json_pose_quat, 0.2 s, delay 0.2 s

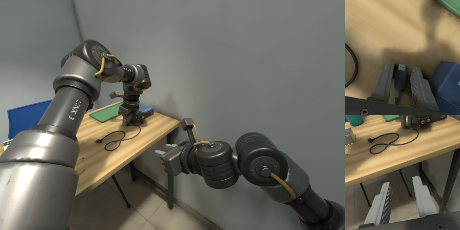R 415 306 855, 22 87 -44, 97 -22 5, 31. L 538 660 778, -7 33 -94, 95 32 4, 26. Camera 123 55 1185, 71 53 -47, 60 -80 0
{"right": {"position": [0.415, 0.306, 0.855], "rotation": [0.316, -0.653, -0.539, -0.427], "gripper": 0.031}, "left": {"position": [0.538, 0.660, 0.778], "rotation": [0.127, -0.570, -0.804, -0.116], "gripper": 0.026}}

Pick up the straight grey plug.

{"left": {"gripper": 0.000}}
